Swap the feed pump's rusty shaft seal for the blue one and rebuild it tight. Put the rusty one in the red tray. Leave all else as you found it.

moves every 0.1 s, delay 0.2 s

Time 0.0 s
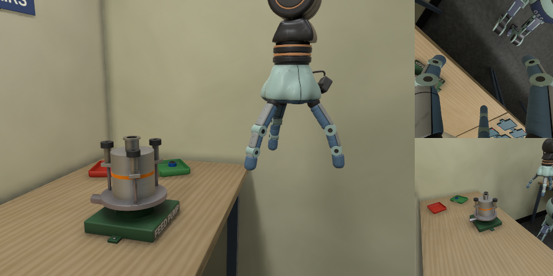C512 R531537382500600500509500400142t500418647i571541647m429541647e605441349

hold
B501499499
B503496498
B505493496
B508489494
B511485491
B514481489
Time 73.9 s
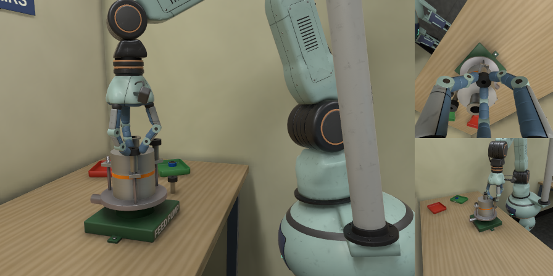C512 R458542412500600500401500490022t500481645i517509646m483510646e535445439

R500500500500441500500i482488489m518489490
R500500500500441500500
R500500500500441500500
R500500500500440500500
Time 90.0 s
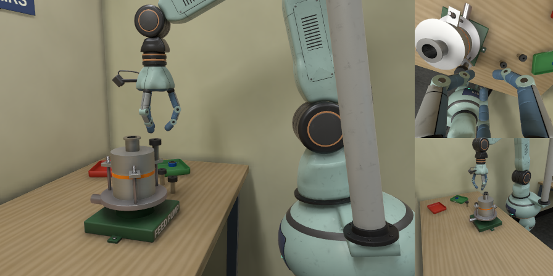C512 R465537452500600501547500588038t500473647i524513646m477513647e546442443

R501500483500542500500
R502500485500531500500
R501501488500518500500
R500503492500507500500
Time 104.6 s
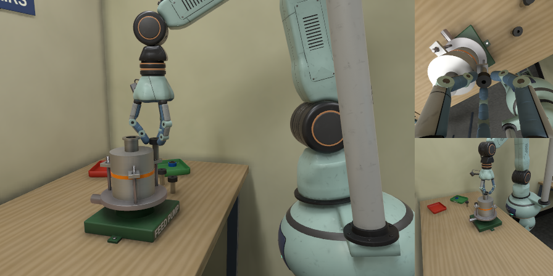C512 R466542440500600500598500520028t500479647i519511647m480511647e545442443

R500500499500498500500t500503499i496498498m503499499
R500500500500485500500t500508497i489494495m509495495
R500500500500471500500t500511496i485492493m512493493
R500500500500457500500t500511495i485491492m513493492
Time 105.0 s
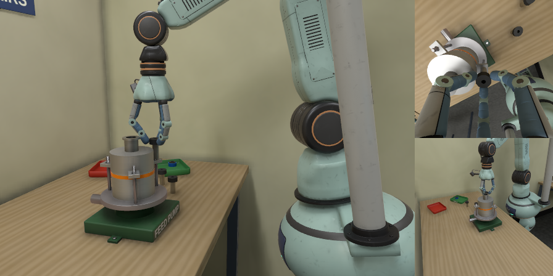C512 R466542440500600500598500521026t500478646i519511647m483509647e545442443

R500500500500446500500m513493493
R500500499499442500500t500512495i484489491m515492492
R500499499499442500500t500514494i482488490m517491491
R500499499500441500500t500515493i480487488m518489489
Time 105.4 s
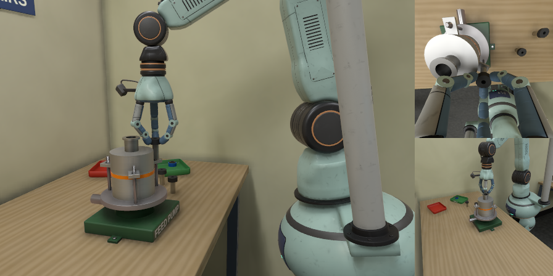C512 R466542440500600500567500574023t500480646i517511646m484509646e545442443

R500500499500442500500
R500500499500441500500
R500499499499440500500
R500499499499441500500
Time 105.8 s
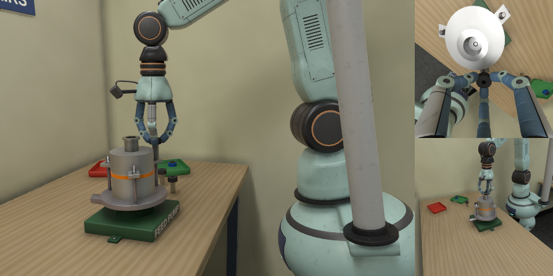C512 R466542440500600500486500599022t500481646i517511646m484510646e545442443

R501500499500441500500
R501499499500442500500
R501499499500442499500
R501500499500441499500
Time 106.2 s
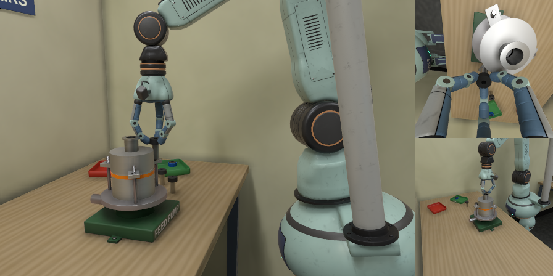C512 R465542440499600500413499550022t500481646i517511646m484509646e545442443

R501499499500442500500
R501499499500441500500
R501500500500440500500
R501499500500441500500
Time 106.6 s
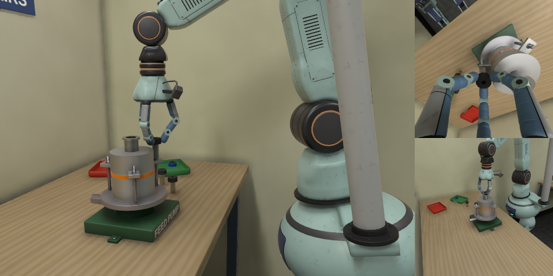C512 R465542440500600500407500464022t500481646i516511646m484509646e545442443

R501499500500441500500i482486489m520490489
R501500500500441499500
R501499500500440499500
R501499500500441500500
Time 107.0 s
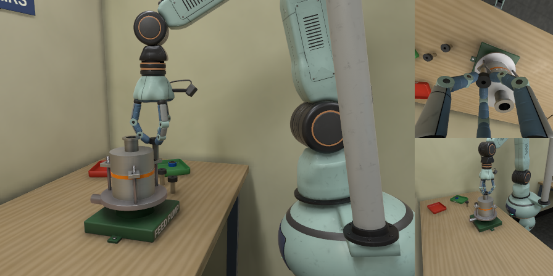C512 R465542440499600500469500405022t500480646i516511646m484509646e545442443

R501499500500442500500
R501499500500442500500
R500500500500442500500t500511495i486490492m515493492
R500500500500448500500t500504499i495496498m505497498
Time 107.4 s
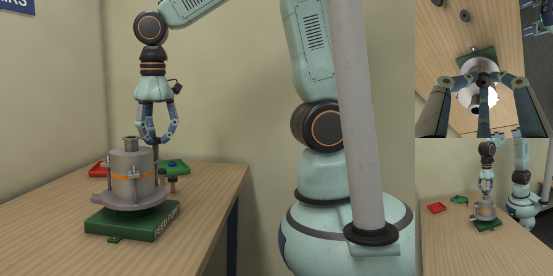C512 R466542440500600500555500417022t500480646i516510646m484509646e545442443

R500499500500458500500t500499500i501501500m499500500
R500500500500473500500t500497500i502502500m497502500
R500500500500491500500t500496500i503502500m496503500
R500496500500514500500m497502500
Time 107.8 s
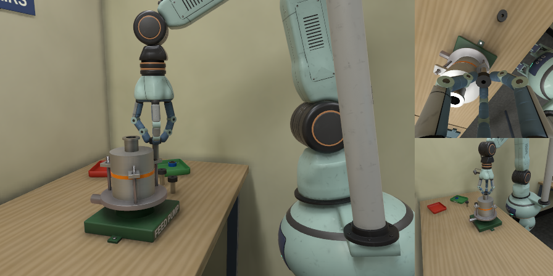C512 R466542440500600500598500479025t500479646i518511647m483509646e545442443

R500493500500534500500i503501500m497502500
R500495500500548500500t500499500m497501500
R500498500500555500500t500499500i502500500m498501500
R500500500500558500500t500499500
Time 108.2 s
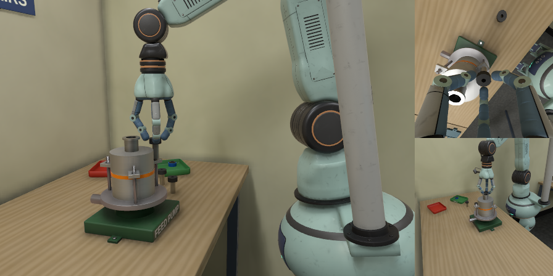C512 R466540440500600500593500463033t500475646i521513647m480512646e546442443

R500500500500560500500t500499500i501500500m499501500
R500500500500560500500
R500500500500559500500
R500500500500558500500
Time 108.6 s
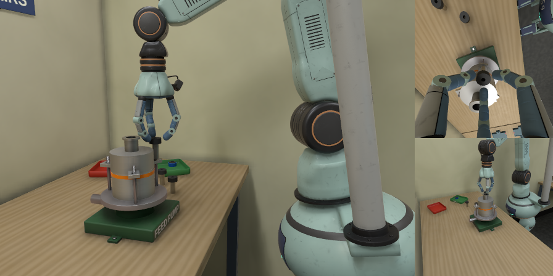C512 R466540440500600500533500406036t500474646i522513647m478513646e546442443

R500500500500560500500
R500500500500559500500
R500500500500560500500
R500500500500559500500
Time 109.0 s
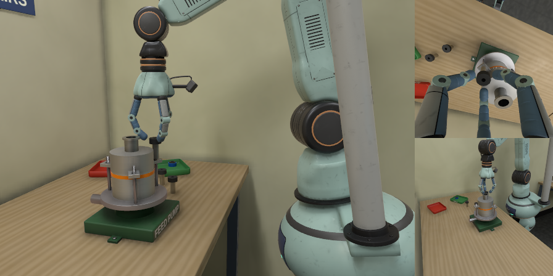C512 R466540440499600500447500415037t500474646i523513647m477513646e546442443

R500500500500558500500
R500500500500559500500
R500500500500560500500
R500500500500560500500
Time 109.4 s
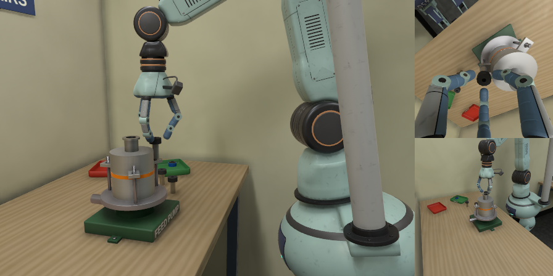C512 R466540440499600500401499487037t500474646i523513647m477513646e546442443

R500500500500560500500
R500500500500558500500
R500500500500559500500
R500500500500559500500
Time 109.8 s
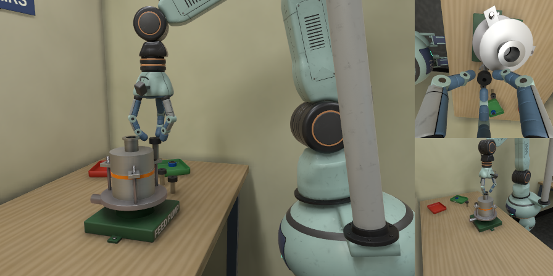C512 R466540440500600500429500570037t500474646i523513647m477513646e546442443

R500500500500558500500
R500501500500559500500
R500501500501559500500
R500500500501558500500
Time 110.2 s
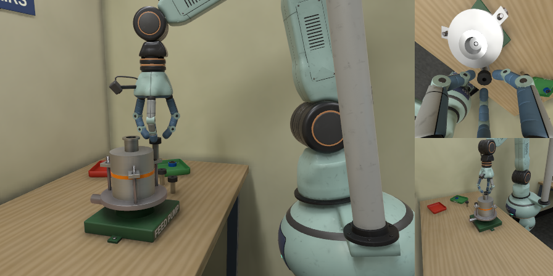C512 R466540440500600500510500599037t500474646i523513647m477513646e546442443

R500500500500557500500
R500503500500548500500
R500505500500537500500t500504500i496498500m503498500
R500505500500523500500
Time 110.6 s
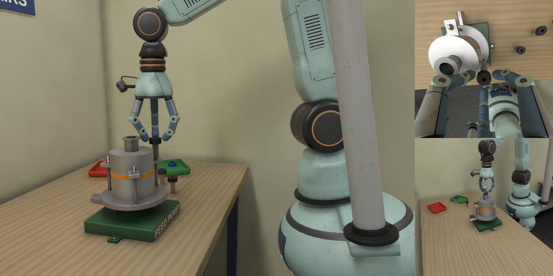C512 R466540440500600500583500555037t500474646i523513647m477513646e546442443

R500503500500510500500t500504500i496498500m503498500
Rt500504500i496497500m503498500
Rt500504500i496497500m503498500
R500500500500500500500t500499500i496497500m503498500
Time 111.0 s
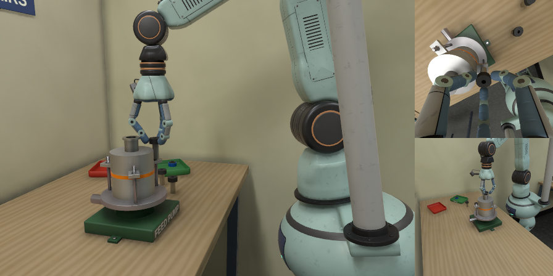C512 R466542440500600500598500521030t500478646i519511647m480512646e545442443

Rt500499500i500500499m504498501
R500500500500498500500t500504499i495497498m503498499
R500500500500486500500t500511496i487493493m511494494
R500500500500471500500t500513495i483491492m514492492
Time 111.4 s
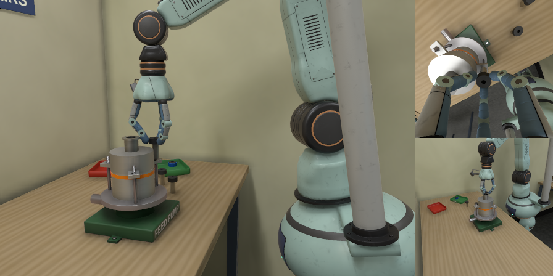C512 R466542440500600500598500521026t500478647i518510647m482510647e545442443

R500500500500456500500i485490492
R500500500500446500500m514494493
R500499500500443500500t500513494i484489490m516493491
R500499500500442500500t500514493i482488489m518492490
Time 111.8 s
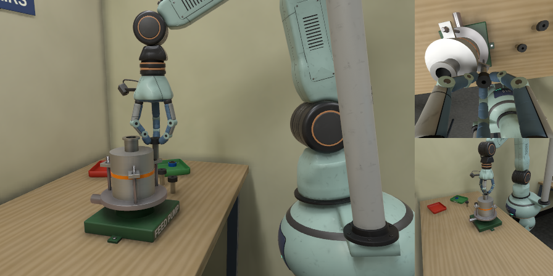C512 R466542440500600500575500566023t500480646i516510646m483509646e545442443

R500500500499441500500t500516493i480487488m519491489
R500499499499441500500
R500499499500441500500
R500499500500440500500m520491489
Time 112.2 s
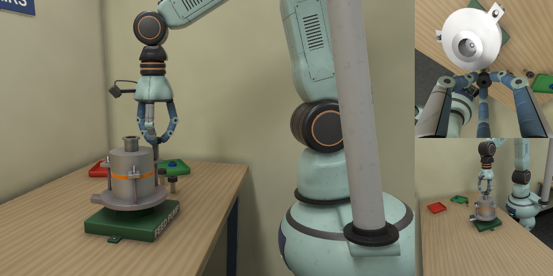C512 R466542440500600500497500600022t500481646i516510646m483509646e545442443

R500499500500440500500
R500499499500441500500
R500499499500442500500
R500499499500441500500i480485487m520492489
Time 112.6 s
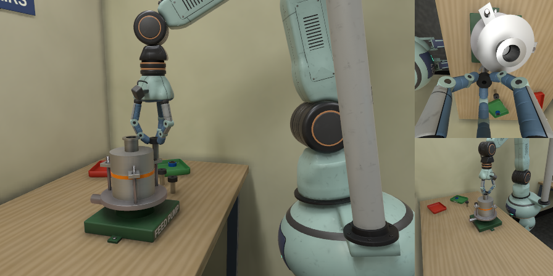C512 R466542440499600500419499559022t500481646i516511646m483509646e545442443

R500499499500441499500
R500500499500441499500
R500500499499441500500
R501499499499440500500
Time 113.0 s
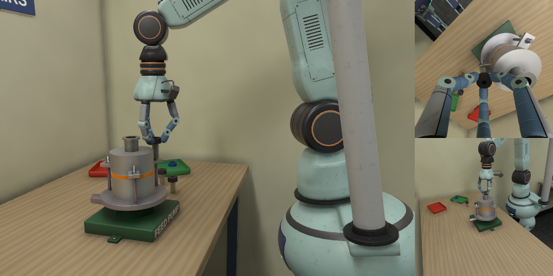C512 R465542440500600500403500475022t500481646i516511646m483509646e545442443

R501499499500440500500
R501500499500442500500t500515492m521493489
R501500499500441500500
R501499499500441500500
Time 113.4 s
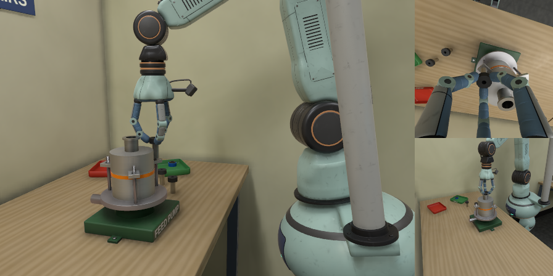C512 R465542440500600500459500409022t500481646i516510646m483509646e545442443

R501499499500441500500
R501499500500440500500
R501499500500442500500
R501499500500443500500t500512495i484490492m515495493
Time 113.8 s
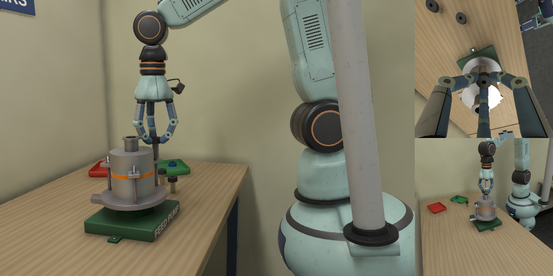C512 R465542440499600500546500411022t500481646i516510646m484510646e545442443

R501499500500448500500t500504499i494496498m505498498
R501500500500458500500t500499500i501500500m499500500
R501500500500475500500t500497500i503501500m497502500
R501499500t500495500i504502500m496503500
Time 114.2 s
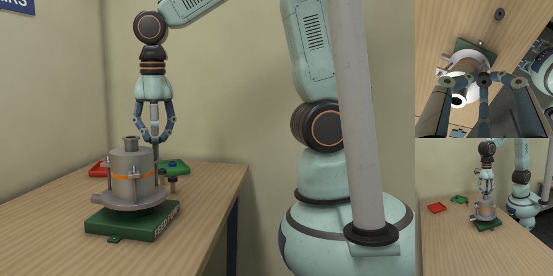C512 R465542440500600500596500472024t500480647i517510647m483510646e545442443

R500496500500513500500t500494500i506503500m495504500
R500494500500534500500t500496500i504502500
R500495500500548500500
R500498500500555500500
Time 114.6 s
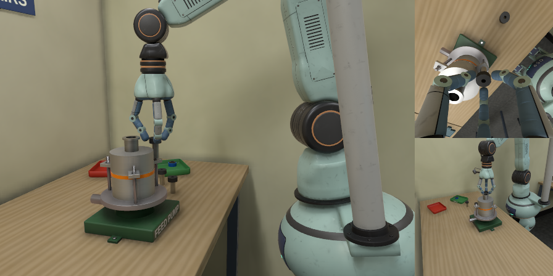C512 R466540440500600500596500471035t500474647i522513647m478513646e545442443

R500500500500558500500
R500501500500558500500
R500500500500560500500
R500500500500559499500
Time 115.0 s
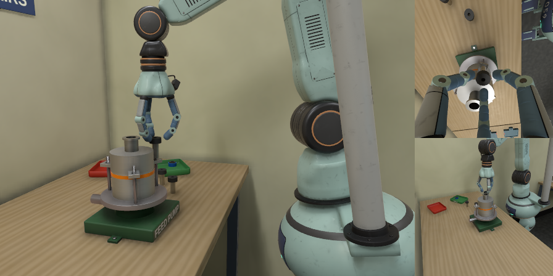C512 R466540440499600500544500410038t500473647i523513647m476514646e546442443

R500500500500559499500
R499500500500560500500
R500500500500559500500
R500500500500559500500
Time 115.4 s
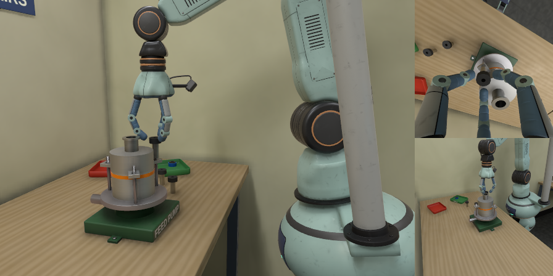C512 R466540440500600500457500410038t500473647i523513647m476514646e546442443

R500500500501558500500
R500500500500559500500
R500500500500559500500
R500500500500559500500
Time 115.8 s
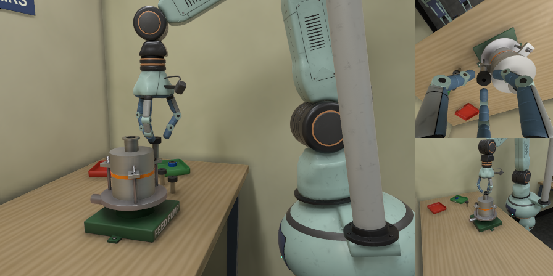C512 R466540440500600500403500477038t500473647i523513647m476514646e546442443

R500500500500559500500
R500500500500558500500
R500500500500559500500
R500500500500558500500
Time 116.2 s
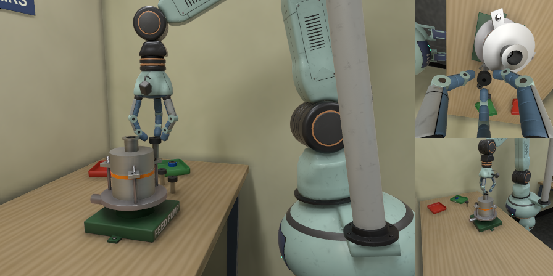C512 R466540440500600500421500562038t500473647i523513647m476514646e546442443

R500500500500559500500
R500500500500560500500
R500500500501559500500
R500500500501558500500
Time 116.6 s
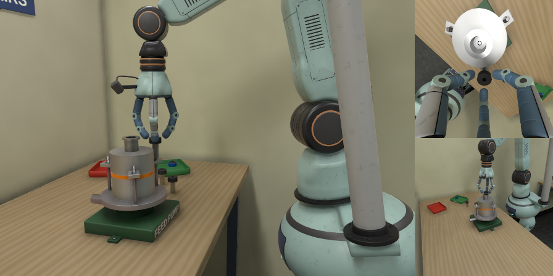C512 R466540440500600500499500600038t500473647i523513647m476514646e546442443

R500500500500558500500
R500501500500557500500
R500506500500549500500
R500510500500537500500t500505500i495497500m504498500
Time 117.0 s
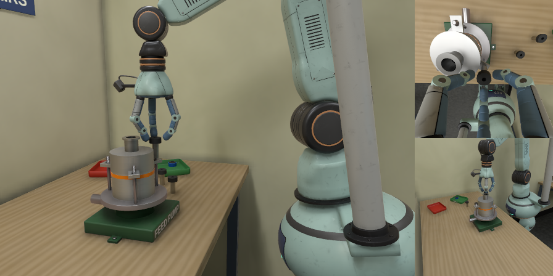C512 R466540440500600500577500564038t500473647i523513647m476514646e546442443

R500508500500523500500
R500504500501510500500t500505500i495497500m504498500
Rt500505500i495497500m504497500
Rt500505500i499499499m504497500
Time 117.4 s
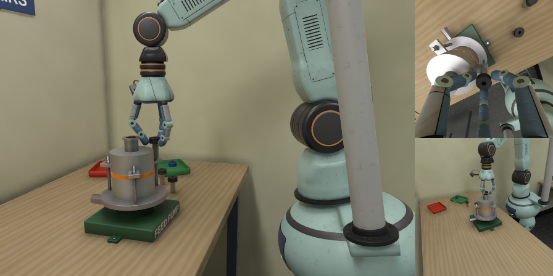C512 R466543440500600500598500522030t500477647i519511647m479512646e544442443

Rt500500499m504498500
Rt500499499m502499500
R501500500500498500500t500508497i490494496m507496497
R500500500499486500500t500514495i484491493m512493493
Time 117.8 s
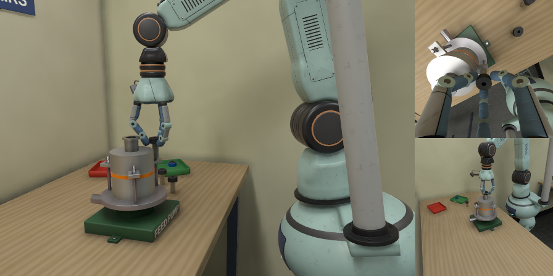C512 R466543440500600500598500520026t500479647i519511647m483510647e544442443

R500500500499471500500t500515494i483491492m513493492
R500500499500456500500t500514494i483490492m514492492
R501500499500446500500t500515493i482489490m516491491
R501500500500442500500t500516493i480488489m518489490
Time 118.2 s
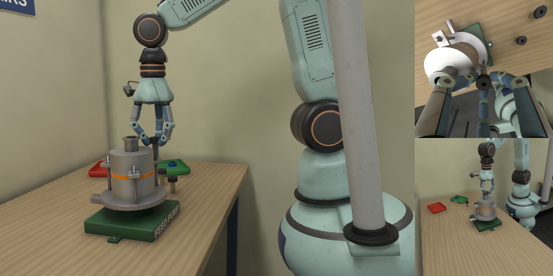C512 R465543440500600500587500549023t500481647i517510646m483509646e544442443

R501500500500442500500t500517492i479487488m519489489
R501499499500441500500
R501499500500440500500
R501500500499441499500
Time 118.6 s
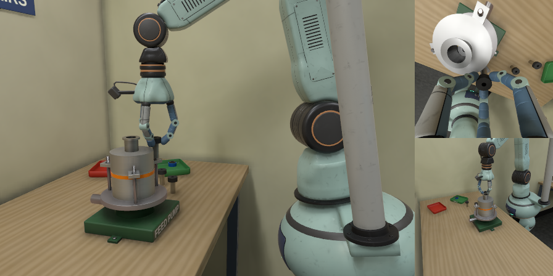C512 R465543440499600500518500598022t500481646i517510646m483510646e544442443

R501500500500441499500
R501499500500441500500
R501499500500441500500
R500500500500441500500
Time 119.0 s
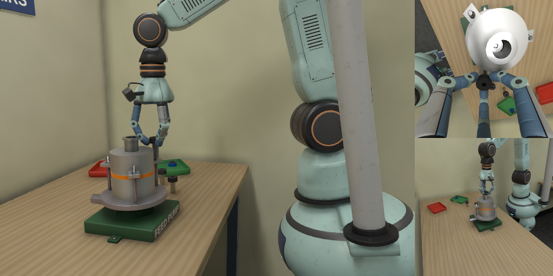C512 R465543440500600500435500576022t500481646i517510646m484510646e544442443

R500500500500441499500
R500499500500441499500
R500500500500440500500
R500500500499441500500
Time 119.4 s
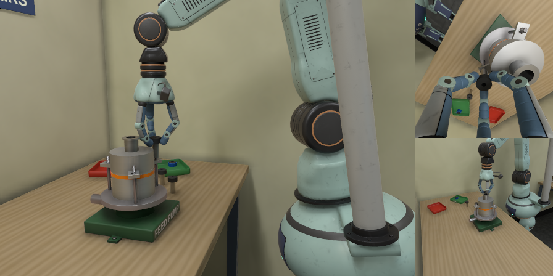C512 R466543440500600500400500497022t500481646i517510646m483510646e544442443

R500500500500441500500
R500500500500441500500
R500499500500442500500
R500499500500441500500
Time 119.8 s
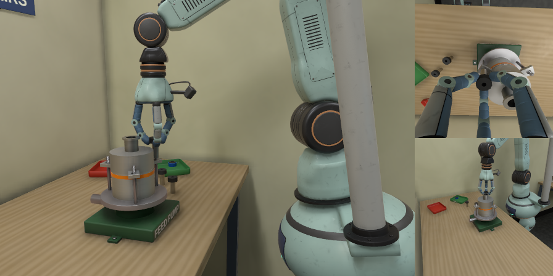C512 R466543440499600500440500420022t500481646i517510646m483510646e544442443

R500500500500442500500
R500500500500441500500
R500500500500441500500
R500500499500441500500
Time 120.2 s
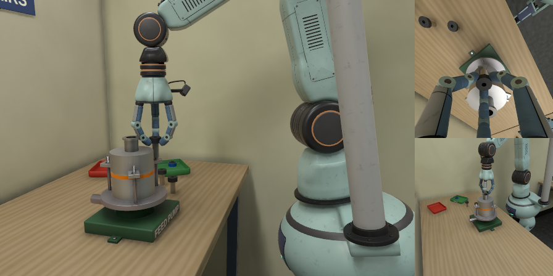C512 R466543440500600500525500403022t500481646i517510646m483510646e544442443

R500500499500442500500
R500499500500448500500
R500498500500458500500
R500497500500474500500m520488488
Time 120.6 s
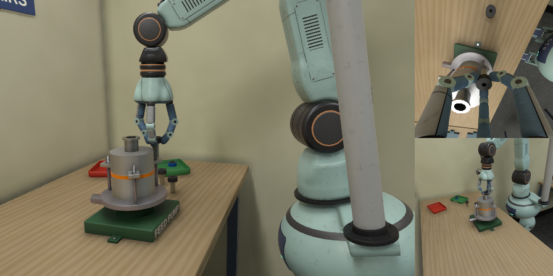C512 R466543440500600500590500456022t500481646i517510646m483510646e544442443

R501496500499489500500
R500497500499496500500t500514494i483489491m517489491
R500499500t500512495i486491493m514491492
hold
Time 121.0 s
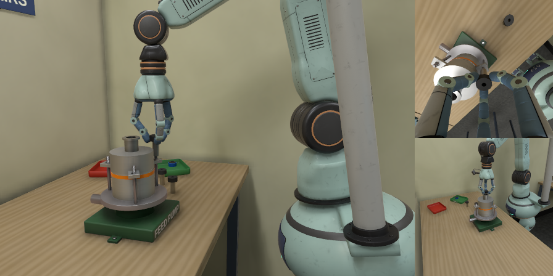C512 R466542440499600500599500489022t500481646i517510646m483510646e545442443

hold
R500498500
R500494500
R500487499
R501481499500501500500
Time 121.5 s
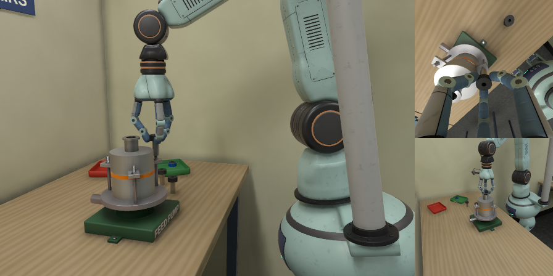C512 R466541440500600500599500489023t500481647i517510647m483510646e545442443

R501479500500502500500
R499480502500504500500
R496486506500507500500t500513494i484491492m515491492
R493492511500510500500t500515493i482489490m517490490
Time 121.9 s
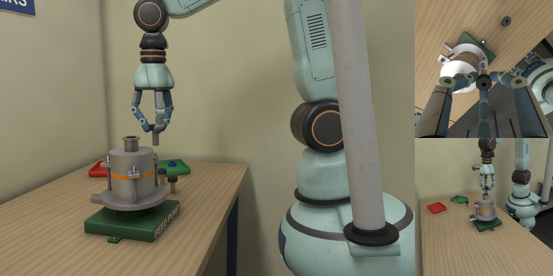C512 R466534440499600500599501488023t500481647i517510647m483510646e548441443

R489496519500513499500t500516493i481488489m519489489
R485499526500515499500t500517492i480488488m520488488
R482504532501517500500
R481509533501517500500t500512495i486491493m514491492
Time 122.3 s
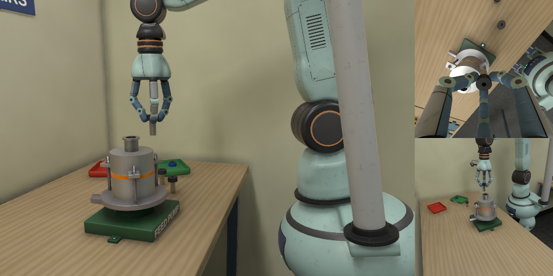C512 R463529445500600500596500473022t500481647i517510647m483510646e547442443

R480516534500517500500t500513494i484490492m516490491
R480524535500517501500t500512495i486491493m514491492
R480532535501517501500t500514494i484490491m516490491
R480535534501517500500t500515493i482489490m518489490
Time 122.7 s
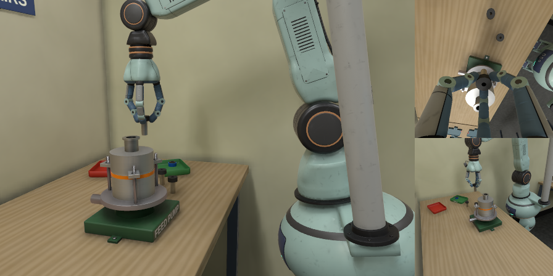C512 R454533459500600499586499449022t500481647i517510647m483510646e536444445

R480537534501517500500t500517492i480488488m520488488
R480537534501517501500
R480537534501517501500
R481537533500517500500
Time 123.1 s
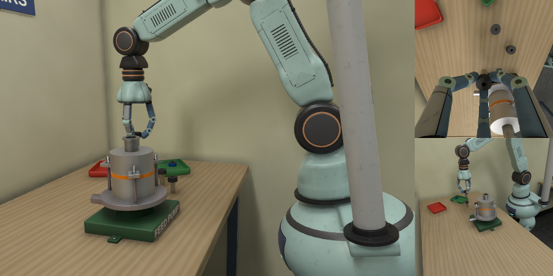C512 R446548475500600500570499429022t500481647i517510647m483509646e522451451

R483536528500515500500
R486535523501512501500
R492531514501508501500
R496526506501504501500
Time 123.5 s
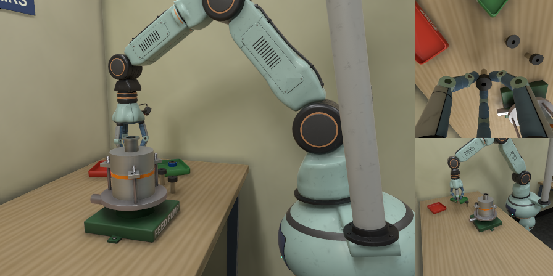C512 R437565489501600499550499414022t500481647i517510647m483509646e509462459

R498521502t500514493i483490491m517490490
R500517500500500500500t500512495i486491493m514491492
R500512500
R500508500
